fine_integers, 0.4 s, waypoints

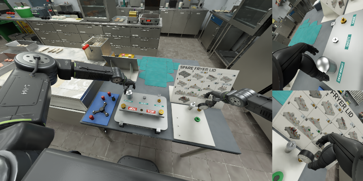R 552 -402 931, 0 0 -100, 100 1 0, 61, tips 12 3 104, 20 76 105, 5 76 105, -8 33 56, -18 33 50. L 558 140 928, -7 6 -100, -81 58 9, 76, tips 13 5 104, 20 -83 106, 5 -83 105, -8 -34 55, -18 -33 50. Base. Camera 130 13 1439, 64 12 -76, 18 -98 0
55245,-40223,93099,-22105,-22322,-67,6070,1209,255,10447,2030,7599,10547,518,7571,10496,-834,3346,5557,-1779,3265,5002,55765,14005,92764,14245,-27574,-1342,7568,1291,494,10426,1988,-8322,10567,484,-8347,10537,-788,-3375,5542,-1826,-3261,5032,0,0,0

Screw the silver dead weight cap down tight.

55292,-40204,93049,-22060,-22406,-33,6069,1217,207,10445,2027,7606,10544,518,7617,10529,-840,3436,5483,-1763,3289,4981,55103,14292,90364,14981,-27568,58,7604,1240,481,10422,1982,-8319,10569,480,-8363,10537,-787,-3376,5549,-1817,-3261,5041,7,23,8
